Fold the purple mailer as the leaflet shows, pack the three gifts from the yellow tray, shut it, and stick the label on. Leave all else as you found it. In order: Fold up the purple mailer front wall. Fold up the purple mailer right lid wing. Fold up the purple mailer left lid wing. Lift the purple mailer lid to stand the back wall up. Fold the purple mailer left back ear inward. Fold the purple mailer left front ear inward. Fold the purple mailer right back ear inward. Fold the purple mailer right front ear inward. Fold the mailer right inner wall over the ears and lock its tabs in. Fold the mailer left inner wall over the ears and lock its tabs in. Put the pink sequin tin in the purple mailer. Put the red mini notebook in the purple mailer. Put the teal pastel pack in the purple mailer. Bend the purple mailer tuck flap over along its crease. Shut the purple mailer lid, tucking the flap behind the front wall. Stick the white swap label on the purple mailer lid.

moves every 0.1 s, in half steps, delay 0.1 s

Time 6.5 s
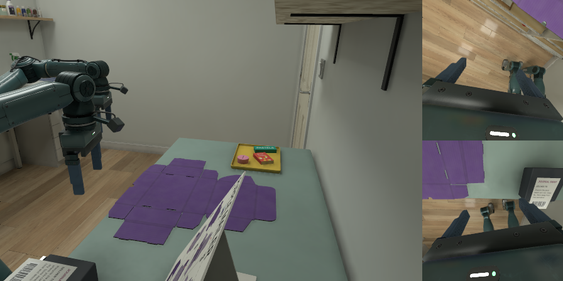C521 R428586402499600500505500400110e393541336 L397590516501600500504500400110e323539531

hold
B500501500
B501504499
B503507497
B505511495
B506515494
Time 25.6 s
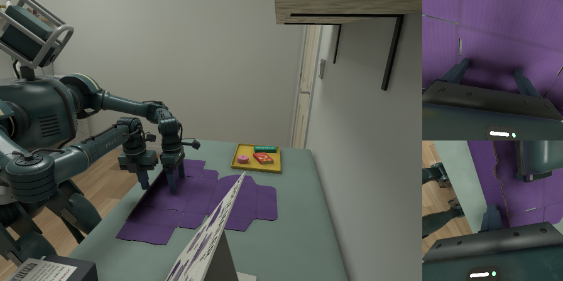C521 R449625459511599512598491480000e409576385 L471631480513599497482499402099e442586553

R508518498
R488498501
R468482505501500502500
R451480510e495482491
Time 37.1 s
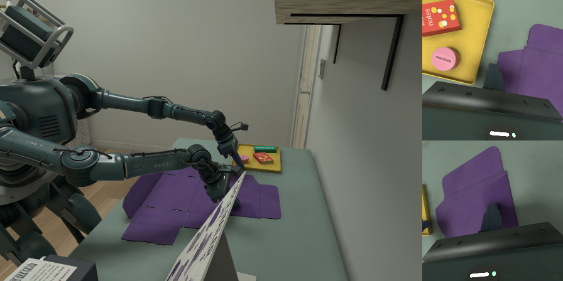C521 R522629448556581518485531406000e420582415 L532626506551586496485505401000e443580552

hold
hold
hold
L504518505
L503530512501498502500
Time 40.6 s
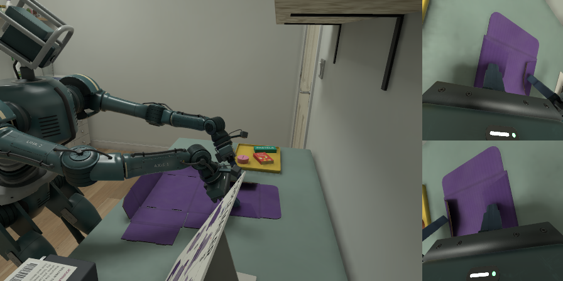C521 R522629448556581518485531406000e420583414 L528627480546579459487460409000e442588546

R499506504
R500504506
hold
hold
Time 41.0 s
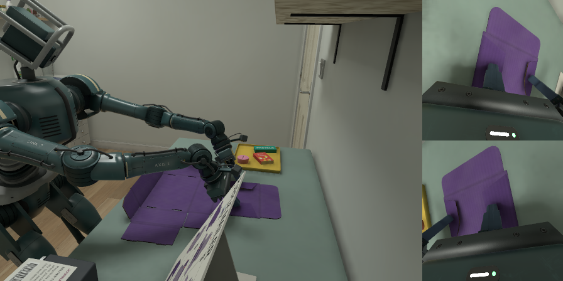C521 R522629448555582518485531406000e420582415 L528629480545579459487460409000e442588546

hold
R500478492489500499532 L495470497508504508540
R498452478477500498500 L482432501516504514540
R493436467472500495500 L454418500521504515540e513440503
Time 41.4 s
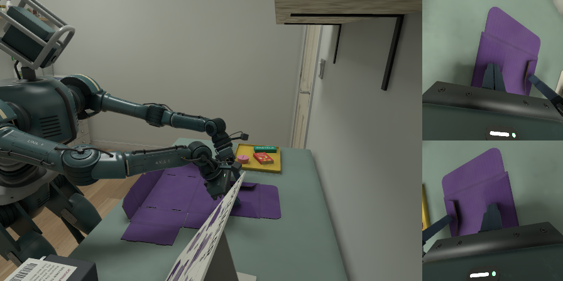C521 R522625446555583511485523404007e421579413 L526622479541583462488464407009e443583544

R485440467470500496500 L425440498523504516540
R474448466470500496500 L407474495526504518540
R468458465472500495500e489470453 L398498491526504518540
R477476475482500497500e493480469 L394514492526504518540
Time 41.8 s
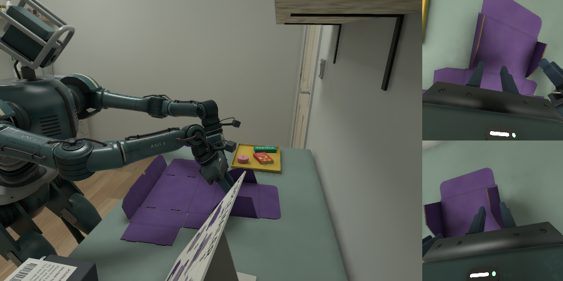C521 R517613439559581494486503401032e419573405 L508615478529593477488479403045e444577547

R493496490 L395524494526504518540
R514520498 L398536499524504518540
R528538496 L403546502524504518537
R534548497 L404552506519504516500
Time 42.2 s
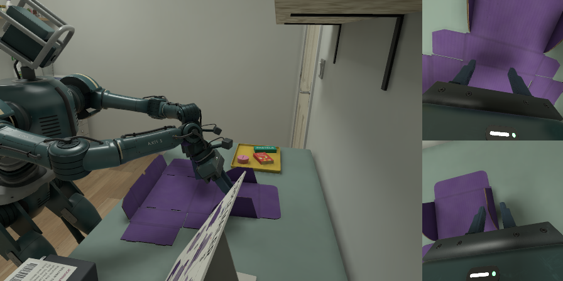C521 R519616438559581492486500401032e420574407 L487621477517598493487495401081e444580547

R534550495 L410552504513504511500e493528512
R534548495 L445542505e495518512
R532542495 L480534502
R520528497 L498530501
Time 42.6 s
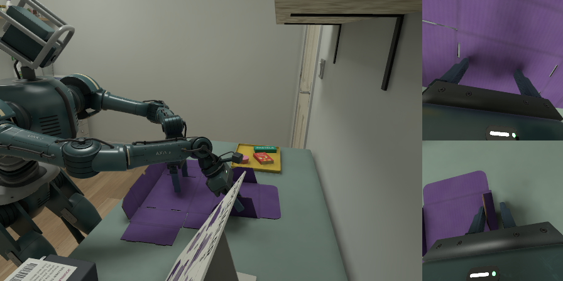C521 R526626437559581492486500401032e422577418 L475630478512599498485500401100e443584549

L500526500
L500522500
hold
R502504499
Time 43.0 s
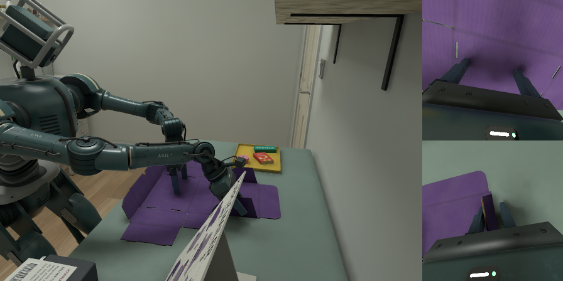C521 R526627437559580492486500401032e422578420 L475631478513599497485499401100e443585549

hold
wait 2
R504502499
hold
hold
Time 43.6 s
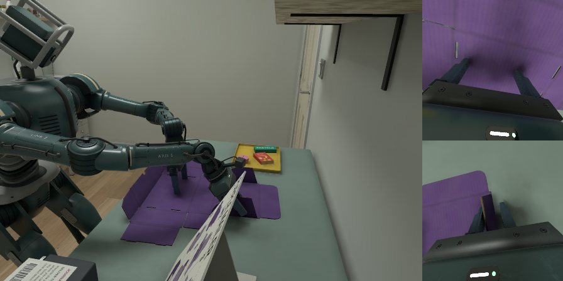C521 R526627436559580492486500401032e422578420 L475631478512599497485499401100e443585549

hold
R502504499500500500468
hold
R502504499
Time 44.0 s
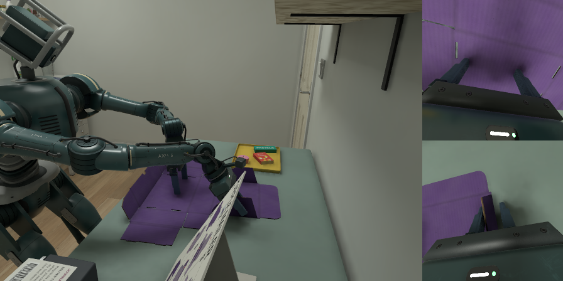C521 R527627436559580492486500401021e422578420 L475631478512599497485499401100e443585549

hold
hold
hold
R500496500501500502500
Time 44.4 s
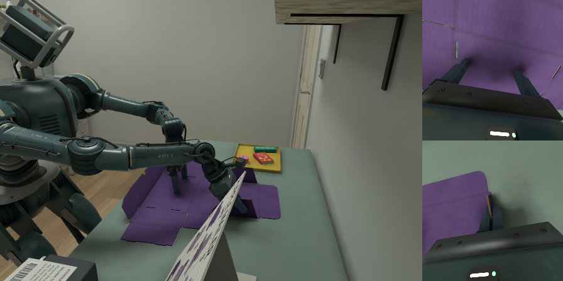C521 R527627436559580491486500401002e422578420 L475631478512599497485499401100e443585549

R490470503
R476442505501500504500
R462428506502500508500
R453424511503500510500
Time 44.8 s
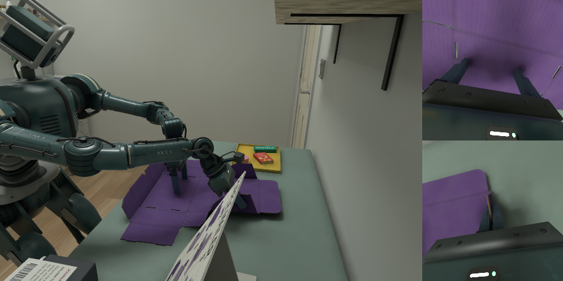C521 R524620436559580491485500401003e421574412 L474631477512599497485499401099e443585549

R447430513e490462449
R440434515502498508500
R431444515503498510500
R428452516503498510500
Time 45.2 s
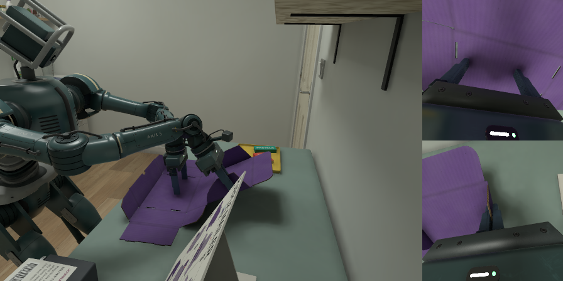C521 R513605438557582491485500401003e418568401 L474631477512599497485499401099e443585549

R422462518501498510500
R428474516
R479498508
R539524498
